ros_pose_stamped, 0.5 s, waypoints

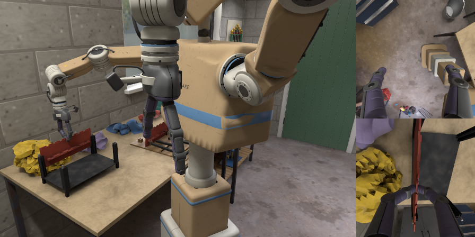R 449 -476 168, -4 7 -100, -49 87 8, 0, tips 0 -6 144, 0 6 145. L 320 361 469, 0 0 -100, 0 -100 0, 126, tips 0 75 146, 0 -74 147. Base. Camera 481 746 672, -42 -84 -34, -89 45 1
right_pose: {position: {x: 0.4491, y: -0.4758, z: 0.1679}, orientation: {x: 0.254, y: -0.966, z: -0.039, w: 0.012}}
right_gripper: {position: 0.0000}
right_thumb: {thumb_x: 0.0000, thumb_y: -0.0057, thumb_z: 0.1443}
right_index: {index_x: 0.0000, index_y: 0.0064, index_z: 0.1454}
left_pose: {position: {x: 0.3202, y: 0.3609, z: 0.4694}, orientation: {x: -1.000, y: 0.000, z: 0.001, w: 0.001}}
left_gripper: {position: 0.1261}
left_thumb: {thumb_x: 0.0000, thumb_y: 0.0745, thumb_z: 0.1460}
left_index: {index_x: 0.0000, index_y: -0.0740, index_z: 0.1466}
base: {forward: 0.0000, left: 0.0000, turn_left: 0.000}

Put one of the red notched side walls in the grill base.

right_pose: {position: {x: 0.4476, y: -0.4779, z: 0.1534}, orientation: {x: 0.254, y: -0.966, z: -0.039, w: 0.013}}
right_thumb: {thumb_x: 0.0000, thumb_y: 0.0264, thumb_z: 0.1203}
right_index: {index_x: 0.0000, index_y: -0.0415, index_z: 0.0994}
left_pose: {position: {x: 0.3201, y: 0.3601, z: 0.4696}, orientation: {x: -1.000, y: 0.000, z: 0.001, w: 0.001}}
